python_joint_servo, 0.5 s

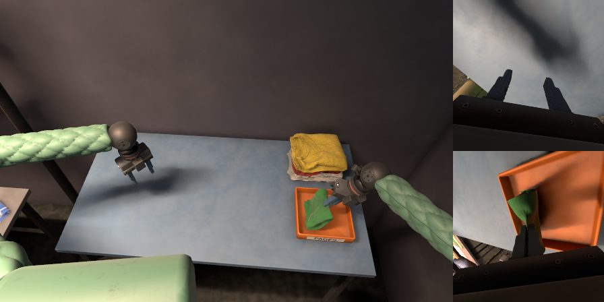R joints 76 64 -89 106 108 -66 21, 705 -305 105, -10 49 -87, 20 -84 -50, 3. L joints 90 73 -100 127 86 -77 -68, 592 346 163, 2 -9 -100, 84 -54 6, 59. Torso joints 681. Base. Camera 58 -144 1097, 60 20 -77, 30 -95 -1
right.servo_j([1.318, 1.115, -1.557, 1.846, 1.889, -1.153, 0.372])
right.gripper.move(0.003)
left.servo_j([1.578, 1.269, -1.747, 2.223, 1.501, -1.348, -1.193])
left.gripper.move(0.059)
torso.move(0.681)
base.move(0.000, 0.000, 0.000)

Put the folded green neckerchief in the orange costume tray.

right.servo_j([1.312, 1.121, -1.577, 1.827, 1.845, -1.151, 0.356])
right.gripper.move(0.006)
